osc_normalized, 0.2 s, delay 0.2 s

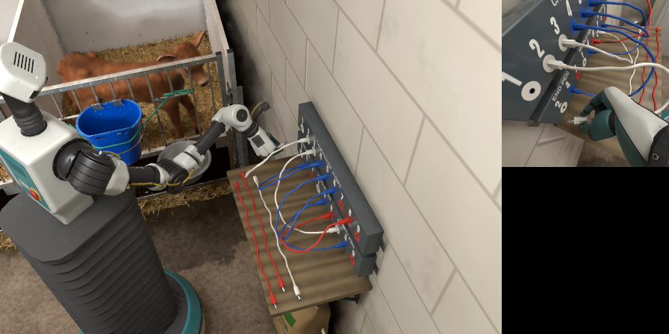R 637 -336 128, 71 -8 -70, -47 -79 -38, 2, tips 11 35 125, 17 57 126, 7 45 62, -10 43 56, -22 42 51. Base. Camera -338 -1050 1350, 50 45 -74, 62 -79 -5

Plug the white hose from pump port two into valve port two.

[0.038, -0.038, -0.099, 0.032, -0.016, -0.030, 1.00, 0.006, 0.038, -0.022, 0.006, -0.035, -0.024, 0.000, 0.000, 0.000, 0.000, 0.000, 0.000, 0.000, 0.000, 0.000, 0.000, 0.000, 0.000]
